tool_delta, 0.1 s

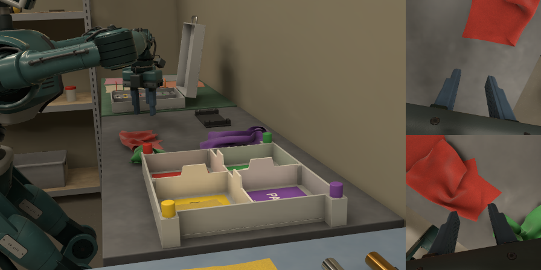R -184 290 1420, 0 100 2, 93 1 -38, 42. L -226 301 1656, -1 100 1, -98 -1 -20, 36. Base. Camera 401, -1 25 97, 100 4 0

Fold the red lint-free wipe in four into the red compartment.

R497507505500500482497 L513499504500500500500 B500500500
